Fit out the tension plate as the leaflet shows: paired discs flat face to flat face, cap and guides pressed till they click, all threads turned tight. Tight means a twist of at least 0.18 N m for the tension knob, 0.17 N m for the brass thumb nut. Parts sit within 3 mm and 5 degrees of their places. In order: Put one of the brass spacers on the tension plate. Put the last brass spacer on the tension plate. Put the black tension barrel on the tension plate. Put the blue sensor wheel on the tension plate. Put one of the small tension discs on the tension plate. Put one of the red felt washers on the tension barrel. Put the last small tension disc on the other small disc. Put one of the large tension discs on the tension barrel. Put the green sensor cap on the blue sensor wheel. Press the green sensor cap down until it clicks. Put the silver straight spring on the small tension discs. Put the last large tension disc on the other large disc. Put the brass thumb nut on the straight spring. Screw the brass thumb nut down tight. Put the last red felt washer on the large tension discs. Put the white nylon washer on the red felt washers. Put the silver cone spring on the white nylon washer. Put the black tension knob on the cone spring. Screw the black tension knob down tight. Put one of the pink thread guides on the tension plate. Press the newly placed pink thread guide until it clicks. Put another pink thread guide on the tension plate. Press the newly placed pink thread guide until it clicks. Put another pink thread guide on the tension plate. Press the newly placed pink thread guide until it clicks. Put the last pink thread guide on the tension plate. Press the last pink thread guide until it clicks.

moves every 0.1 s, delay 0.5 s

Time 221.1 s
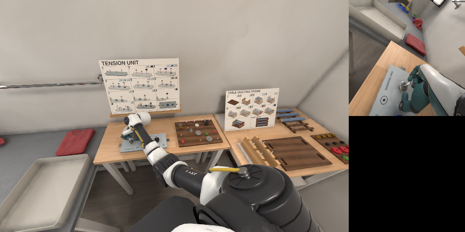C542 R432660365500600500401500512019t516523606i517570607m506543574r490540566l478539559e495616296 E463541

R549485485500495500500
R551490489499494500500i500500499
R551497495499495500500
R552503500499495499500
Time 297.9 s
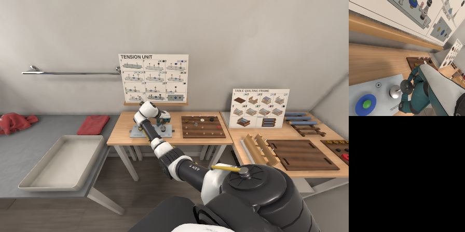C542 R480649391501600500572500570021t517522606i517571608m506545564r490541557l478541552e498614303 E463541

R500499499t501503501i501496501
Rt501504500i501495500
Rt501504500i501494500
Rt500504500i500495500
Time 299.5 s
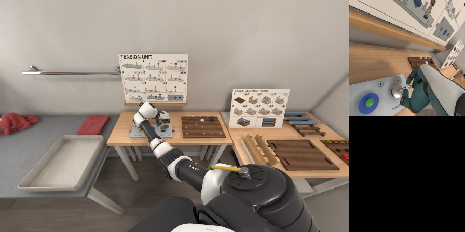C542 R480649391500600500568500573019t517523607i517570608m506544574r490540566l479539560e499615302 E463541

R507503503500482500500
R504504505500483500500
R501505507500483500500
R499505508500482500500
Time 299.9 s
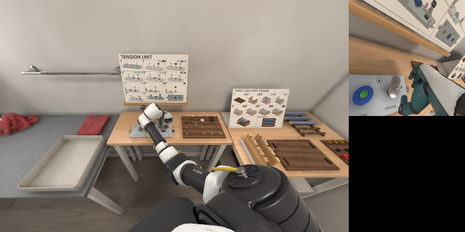C542 R484649391500600500548500588030t515516607i516578608m506544574r490540566l479539560e508621298 E463541

R497505509500482501500
R495505509501482501500
R495505508501482500500
R495505507500483500500
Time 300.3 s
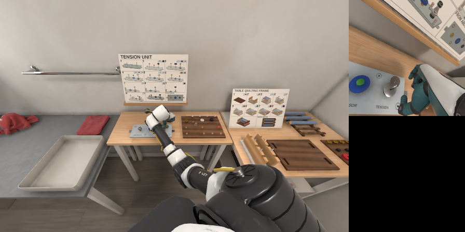C542 R487651392500600500527500596030t516516608i516578608m506544574r490540566l479539560e513623298 E463541

R496505506500483501500
R498505504501482500500
R499505502501482500500
R500506501500482500500
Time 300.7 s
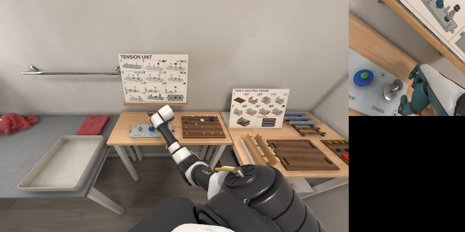C542 R485655397500600500496500600030t516516608i516578608m506544574r490540566l479539560e519623301 E463541

R501508500500483501500
R502510499500484501500
R501510499500487500500
R501504499500493500500
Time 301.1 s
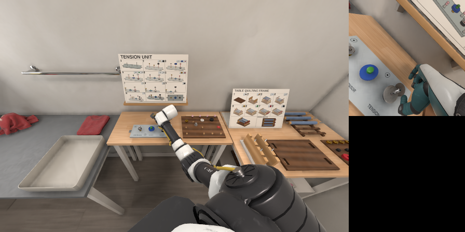C542 R484658400501600500470500595030t516516608i516578608m506544574r490540566l479539560e522621304 E463541

hold
hold
hold
hold
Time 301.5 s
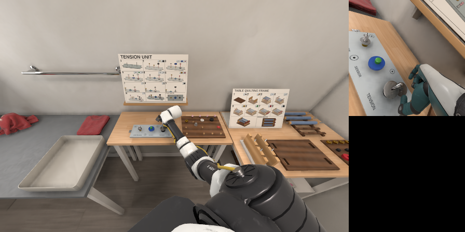C542 R485663400500600500447500585030t516516608i516578608m506544574r490540566l479539560e526620306 E463541

hold
hold
R499499498
hold
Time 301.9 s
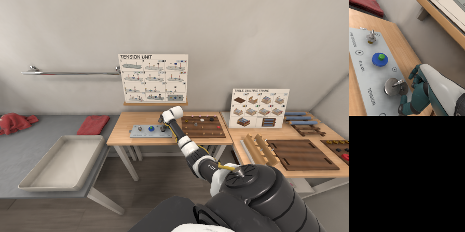C542 R485663400500600500444500583030t516516608i516578608m506544574r490540566l479539560e526620306 E463541

R500498498
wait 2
R500502499
R499505499
R499508499
R500508499
R500506499
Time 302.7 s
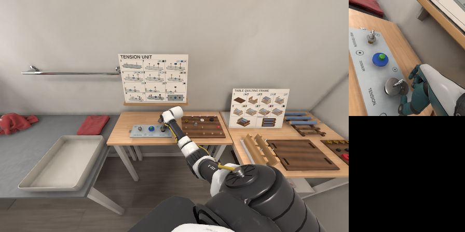C542 R485663400500600500444500583030t516516608i516578608m506544574r490540566l479539560e526620306 E463541

R500504499t500502499i501495500
R500502499t500503499
Rt500506499i500495500
Ri500495500
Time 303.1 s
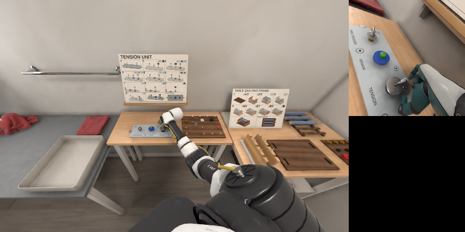C542 R485667400500600500444500583030t516516608i516578608m506544574r490540566l479539560e526620306 E463541

Ri500495500
Rt500498500i500499500
R500500498t500501499i500498499m500500499r500500499l500500499
Rt500503499i500497499m500500497r500500497l500500497
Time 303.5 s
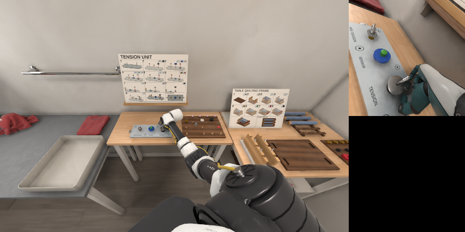C542 R484669401500600500444500583025t516519607i517574608m506544574r490540566l479539560e525620306 E463541

Rt500503499
Rt500503499i500495499m500500497r500500497l501500497
Ri501495499m500500497r500500497l501501498
Rm500500497l501501498
Rm500500497r500500497l500500498
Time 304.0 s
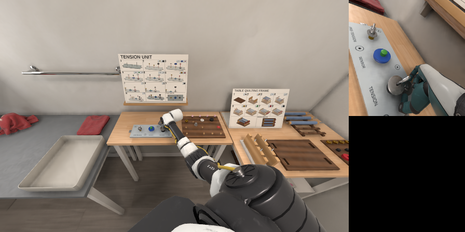C542 R484669401500600500444500583023t516520606i517572607m506544574r490540566l479539559e525620306 E463541

hold
Rm500500497r500501498l500500498
R500498499
R501492501
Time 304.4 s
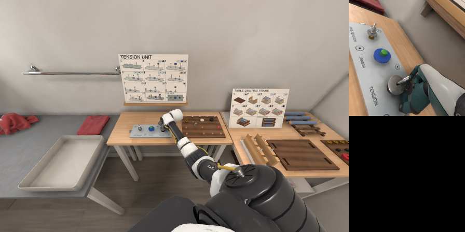C542 R484669401500600500444500583023t516520607i517572607m506544569r490540562l479540556e525620306 E463541

R501483502m500501499r500501499l500501499
R499475501
R497471496500502500500
R506467486500503500500r500501499
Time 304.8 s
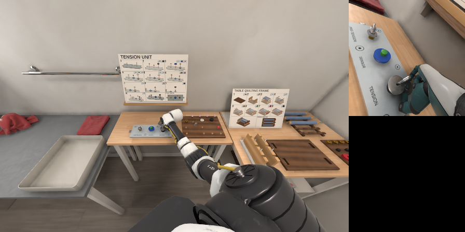C542 R484669401500600500444500583023t516521607i517572607m506544565r490541559l479540553e525620306 E463541

R514464477500504500500
R501466476500505500500
R482472482500506500500
R476488489500505500500
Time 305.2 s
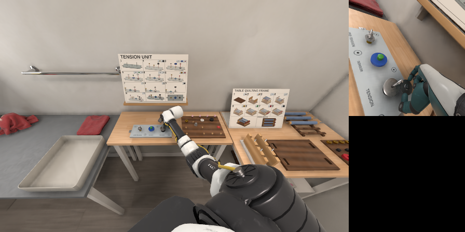C542 R485662401500600500445500583023t516521607i517572608m506545565r490541558l478541552e526620307 E463541

R482503495499503499500
R491507498499502499500
R498501499
hold
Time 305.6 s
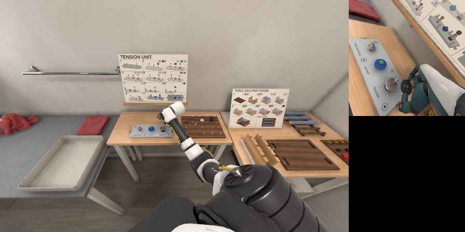C542 R485648393499600501451499587023t516521607i517572608m506545564r490542558l478541552e531623303 E463541

hold
hold
hold
R499500499
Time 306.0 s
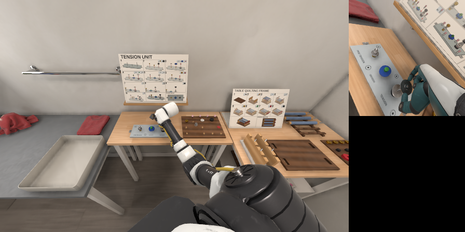C542 R480649391500600500455500589023t516521607i517572608m506545564r490542558l478541552e523623301 E463541

R499501500
R499502500
R499502499
R499502498
R500503498
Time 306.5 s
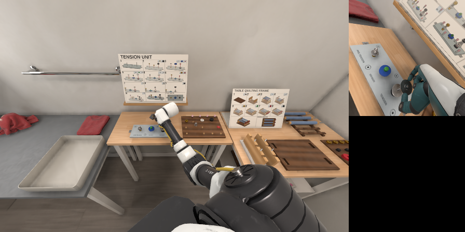C542 R480649391500600500455500589023t516521607i517572608m506545564r490542558l478541552e523623301 E463541

hold
hold
hold
R499506499
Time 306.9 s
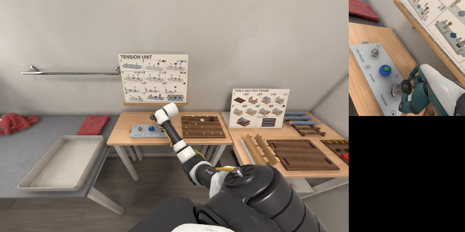C542 R479651392500600500455500589023t516521607i517572608m506545564r490542558l478541552e523624300 E463541

R499514499
R500518499
R500517499
R499514498
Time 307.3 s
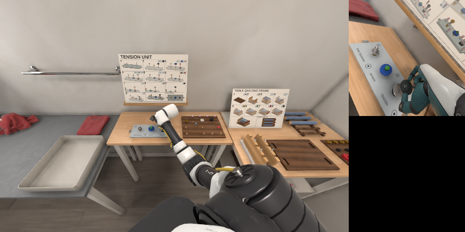C542 R479652392500600500455500589023t516521607i517572608m506545564r490542558l478541552e523624300 E463541

R499509498t501502499i500497499
R500503499t500501500i500499500
Rt500499500i500501500
Rt498497500i500503500
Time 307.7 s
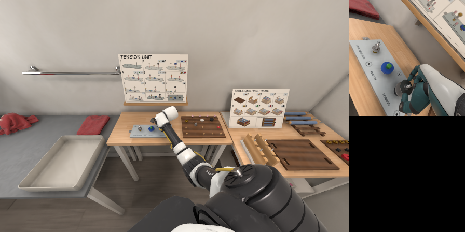C542 R479658392500600500455500589023t516521607i517572608m506545564r490542558l478541552e523625299 E463541

Rt499495501i500506500
Rt499496500i499506500m500500502r500498503l500499503
Rt500498500m500497506r500497504l500499504
Rt501499500m500498507r500499506l500499503
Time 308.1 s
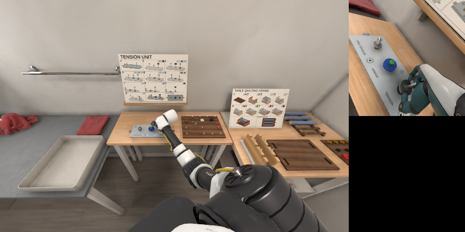C542 R479662392500600500455500589023t516521607i517572608m506545564r490542558l478541552e523625298 E463541

Rm500500506r500500504l500500502
R501497499m500500507r500501503l500500502
R507489502m500501505r500500502
R514480506m500501501r500500502l500500502
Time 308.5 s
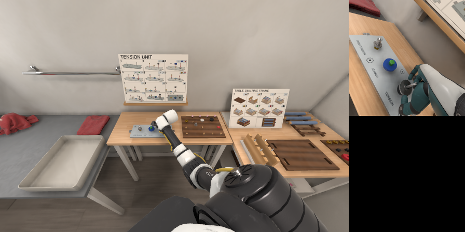C542 R479662392500600500455500589030t515516607i516578608m506544566r490541559l478540554e523625298 E463541

R520479509
R521484509l501500501
R514491506l501499501
hold
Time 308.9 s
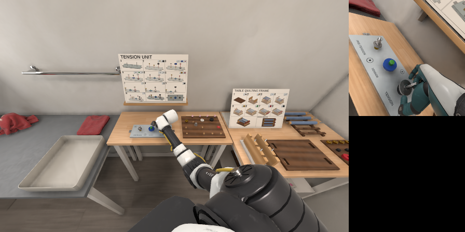C542 R480661392500600500455500589030t516515607i516578608m506543575r490540564l478540557e524625299 E463541

hold
hold
Rt500500501i500501502
Rt501496507i500506510m499500511
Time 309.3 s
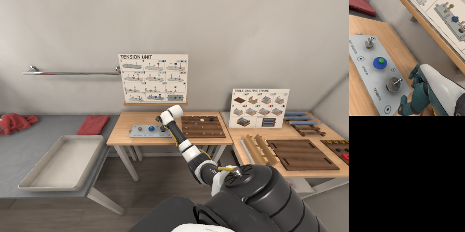C542 R488655396500600500455500589031t516515607i516578608m506544575r490540566l479540559e530623303 E463541

Rt502487515i502517516m499514535
Rt498478515i506524513m499537547
Rt498479508i507518506m501557536
Ri503508500m501542515
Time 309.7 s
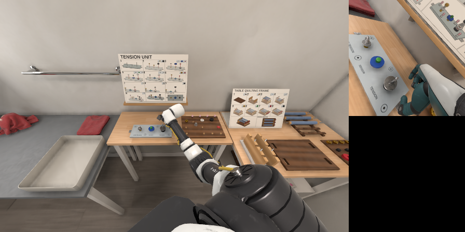C542 R488654396500600500455500589031t516515607i516579608m506544574r490540566l479539559e530623303 E463541

Rt500494499i503501500m501526502
Rt500497499m501512499
hold
Rm500503500
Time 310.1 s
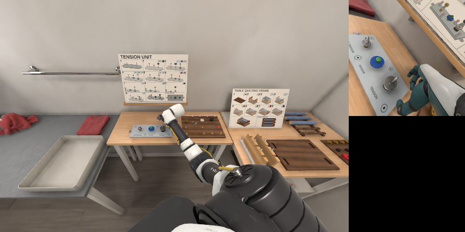C542 R488654396500600500455500589073t516497625i519602625m505567618r490540566l479539559e530623303 E463541

hold
hold
R510498503500502500500t500516501i500488501m500488500
R521497508500505500500
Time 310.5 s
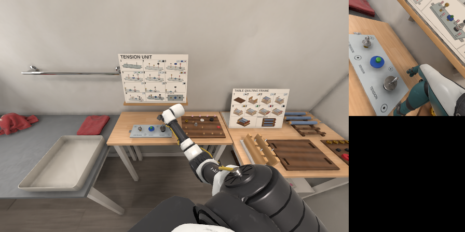C542 R488654396500600500455500589096t515488623i524605624m506605625r490540566l479539559e530623303 E463541

R528499510500505500500t500514501i500488500m500488500
R530501509501504500500t500512500i500490500m500488500
R531502504501503500500t500514500i500489500m500488500
R532501501500502500500i500489500m500488500
R533499501t500504500i500491500m500493500
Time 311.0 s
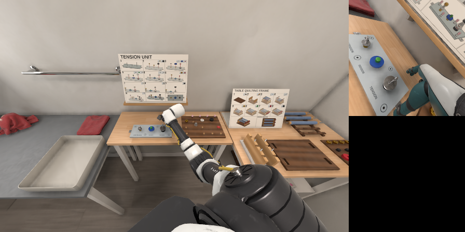C542 R491654397501600500457500590087t515496624i524598626m506600625r490540566l479539559e533622304 E463541

R533498502t500502500i500495500m500495500
R533497503500499500500t499500500i500499500m500499500
R533497504500498500500t500506499i500498499m500497499r500500498l500501499
R532497507500496500500t500501500i500498500m500499500r499500500l500501500
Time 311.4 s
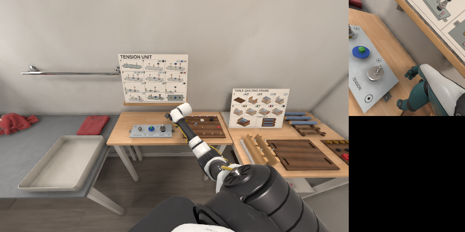C542 R504656401500600500462500592056t515513624i524584626m506584625r490540566l479539559e544620305 E463541

R529499510500495500500t500505500i500496500m500496500r500500499l500500499
R519502518500491500500t500498500i500500501m500499500r500500501l500499501
R508505524500488500500i500501500
R498507521501487500500
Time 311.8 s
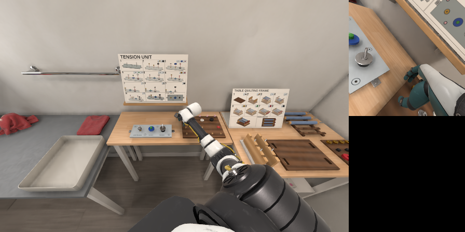C542 R518655402500600500461500592047t515516624i524578626m506579625r490540566l479539559e558615306 E463541

R492507515501488500500
R493504506501493500500
hold
hold
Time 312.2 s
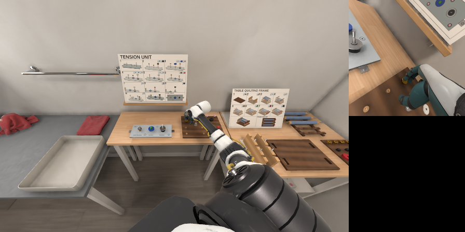C542 R529657409500600500452500587042t515519624i524575626m506576625r490540566l479539559e558609312 E463541

R501497498500500500500
hold
hold
R497501499
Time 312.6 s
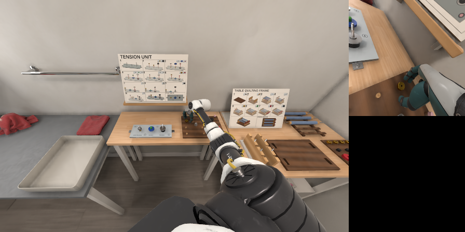C542 R527660414500600500440500580044t515517624i524576625m506576625r490540566l479539560e552607316 E463541

R495503499
R495505499
R496506499
R497505499
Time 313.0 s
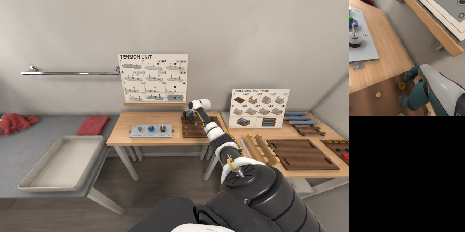C542 R527660414500600500440500580044t515517624i524576625m506576625r490540566l479539560e552607317 E463541

R497503498t500505500i500495500m500496500
hold
R499499498i500495500m500496500
Rt500504500i500495500m500496500
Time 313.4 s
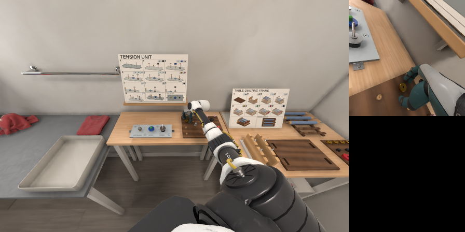C542 R525662415500600500440500580044t515517624i524576625m506576625r490540566l479539560e549608317 E463541

Ri500495500m500496500
Rt500503500i500495500m500496500
Rt500504500i500495500m500496500
Rt500504500i500495500m500496500
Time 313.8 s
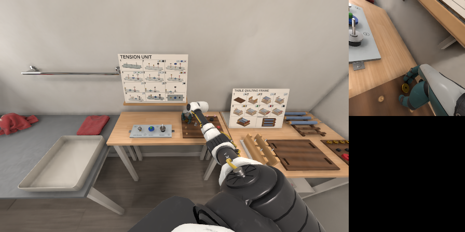C542 R524664415500600500440500580036t515521624i524572625m506573625r490540566l479539560e548608317 E463541

Rt500504500i500495500m500496500
Rt500504500i500494500m500496500
Rt500504500i500494500m500496500
Rt500499500i500499499m500496500
